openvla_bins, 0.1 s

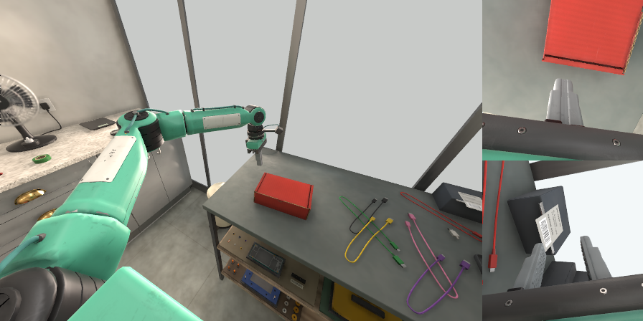R 817 152 508, 51 -16 85, 18 -94 -29, 44. L 81 9 707, 16 86 49, -41 51 -76, 0. Base. Camera 547, 0 -82 -57

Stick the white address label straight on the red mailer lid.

130 133 133 135 130 125 102 126 127 128 130 126 131 0 128 128 128
